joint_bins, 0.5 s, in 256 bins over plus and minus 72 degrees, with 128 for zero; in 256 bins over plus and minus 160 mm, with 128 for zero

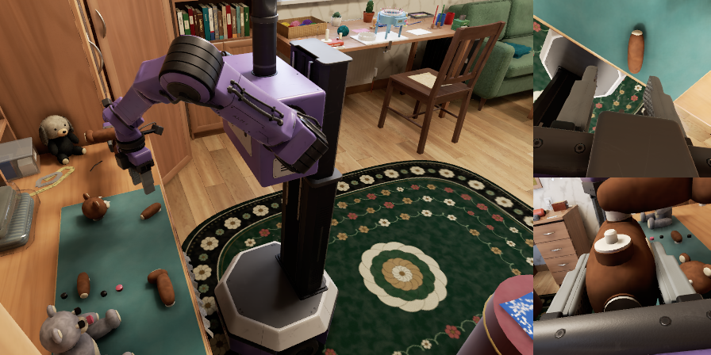R joints 31 75 130 102 147 79 -129, 440 -208 172, 0 100 0, 100 0 1, 56. L joints 137 2 49 104 -24 -64 107, 410 -16 146, -1 1 -100, 39 -92 -2, 50. Torso joints 667. Base. Camera 398 822 757, -31 -73 -61, -92 40 0

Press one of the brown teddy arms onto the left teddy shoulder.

128 128 128 128 128 129 127 128 121 116 125 123 123 138 142 137 128 128 128 128
